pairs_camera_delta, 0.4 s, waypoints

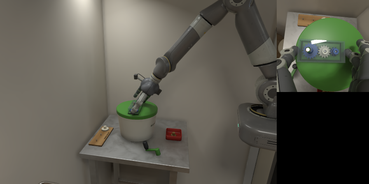R -9 69 1071, -52 74 42, 21 -37 90, 121, tips 0 -76 175, 30 95 177, 0 69 178, -30 98 175. Camera 612, 0 -95 -32

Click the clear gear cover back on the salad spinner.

position x=+7 y=-23 z=-20 rotation rx=+0.1 ry=+0.6 rz=-0.4 grip=+8 thumb thumb_x=+0 thumb_y=-3 thumb_z=+1 index index_x=+0 index_y=+13 index_z=-7 middle middle_x=+0 middle_y=+7 middle_z=+0 ring ring_x=+0 ring_y=+12 ring_z=-7
